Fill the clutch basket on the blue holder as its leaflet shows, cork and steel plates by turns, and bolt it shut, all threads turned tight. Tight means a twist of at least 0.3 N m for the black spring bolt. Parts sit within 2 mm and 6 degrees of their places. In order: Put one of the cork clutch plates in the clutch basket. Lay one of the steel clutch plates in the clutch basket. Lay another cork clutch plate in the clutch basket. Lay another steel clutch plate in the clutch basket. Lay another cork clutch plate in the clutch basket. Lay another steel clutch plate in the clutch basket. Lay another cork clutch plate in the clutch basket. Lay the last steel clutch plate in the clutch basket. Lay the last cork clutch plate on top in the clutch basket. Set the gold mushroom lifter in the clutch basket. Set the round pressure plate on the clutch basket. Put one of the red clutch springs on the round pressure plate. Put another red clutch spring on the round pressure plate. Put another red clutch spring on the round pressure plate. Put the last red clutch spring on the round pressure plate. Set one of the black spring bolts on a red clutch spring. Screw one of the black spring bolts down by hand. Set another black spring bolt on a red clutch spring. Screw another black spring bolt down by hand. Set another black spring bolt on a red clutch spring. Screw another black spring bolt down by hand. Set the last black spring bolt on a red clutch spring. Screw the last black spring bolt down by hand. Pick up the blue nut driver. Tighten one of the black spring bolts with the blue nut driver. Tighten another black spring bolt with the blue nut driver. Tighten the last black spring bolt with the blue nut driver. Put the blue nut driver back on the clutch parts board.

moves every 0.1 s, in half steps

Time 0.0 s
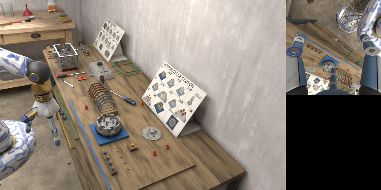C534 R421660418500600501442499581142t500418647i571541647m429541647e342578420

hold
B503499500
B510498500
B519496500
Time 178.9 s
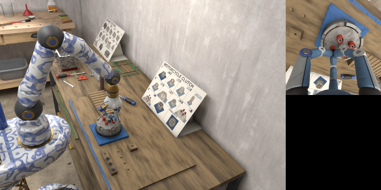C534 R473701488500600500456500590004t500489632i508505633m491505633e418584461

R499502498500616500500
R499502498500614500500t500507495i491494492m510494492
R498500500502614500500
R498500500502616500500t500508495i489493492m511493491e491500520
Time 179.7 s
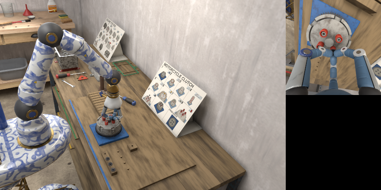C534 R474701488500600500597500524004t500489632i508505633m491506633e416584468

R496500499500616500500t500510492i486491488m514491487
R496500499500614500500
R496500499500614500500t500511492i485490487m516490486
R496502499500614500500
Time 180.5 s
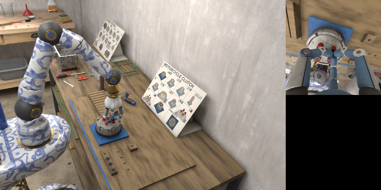C534 R474701487500600500514500401004t500490632i508505633m491506633e413585476

R496502501500616500500
R496502501500614500500t500514488i481488481m519488481
R496502501500614498500
R496502501500614500500t500515488i480488481m520487480e485512535
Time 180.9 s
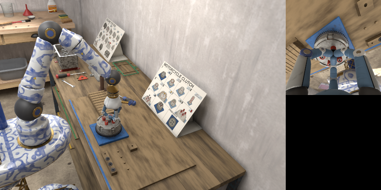C534 R474701487500600500435500424004t500489632i508505633m491505633e411587481

R496502501500614500500
R496502501500614500500
R496502501500608500500e482528563
R498502501500568500500
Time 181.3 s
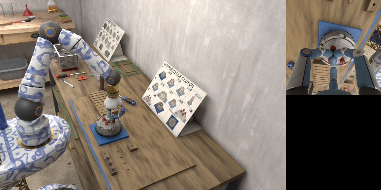C534 R473701487500600500400500491004t500489632i508505633m491505633e408591491

R498502501500526500500
hold
hold
R498500501t500512491i484491487m516490486e497506514
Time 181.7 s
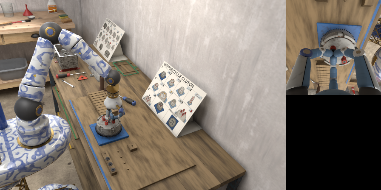C534 R473701487500600500400500497004t500489632i508505633m491505633e407592493

Rt500504497i494497496m506496496e494510517
Rt500499500i501500500m499500500
R498500501500490500500i501501500m499501500e498506510
R498502501500452500500t500498500i502502500m498502500
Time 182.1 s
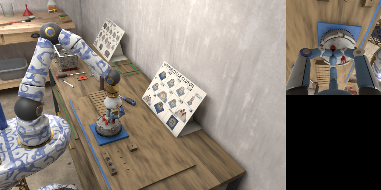C534 R473701488500600500400500490006t500488633i509505633m491505633e406593496

R498502500500410500500t500497500i503502500m497502500
R500502498500390502500t500496500i504502500m496502500
R500500500498386500500t500496500e516478453
R501500502500386500500i503502500
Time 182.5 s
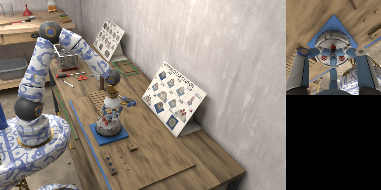C534 R473702488500600500437500422014t500483633i513507633m487507633e409589488

R500498500500386500500t500501500
R500498498500386500500
R500498500500386500500
R500500500500386500500
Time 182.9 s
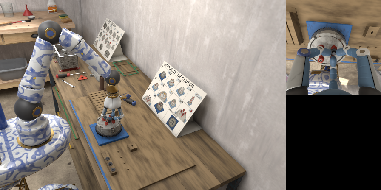C534 R473701488500600500515500401015t500485633i514508633m487507633e411586481

R502500500500386500500
R500500498500386500500
R500498498500384500500
R500500500498384501500
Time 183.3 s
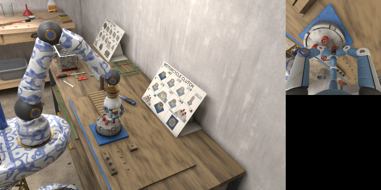C534 R473701487500600500584500446015t500485632i514508633m487507633e413585475

R500500500498386501500
R500500500500386500500
R500498500500386500500
R500500500500386500500
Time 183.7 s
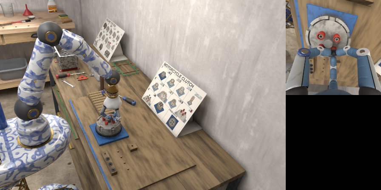C534 R473701487500600500597500526015t500485632i514508633m487507633e415584471

R500500500500386502500
R500500500500386502500
R500498500500386500500
R500500500498386500500
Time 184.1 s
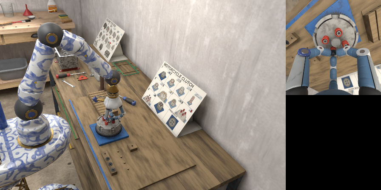C534 R473701488500600500555500584015t500485632i514508633m487507633e416584467

R500500500498386500500
R500500500500386500500
R500500498500386502500
R500500500498386501500
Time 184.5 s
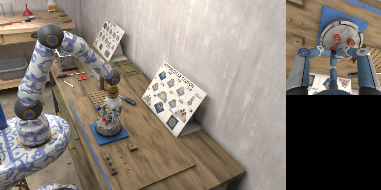C534 R473701487500600500465500594015t500485632i514508633m487507633e418584464

R500500500498386500500
R500500500500384500500
R500498500500384500500e502502490
R500500500500386500500
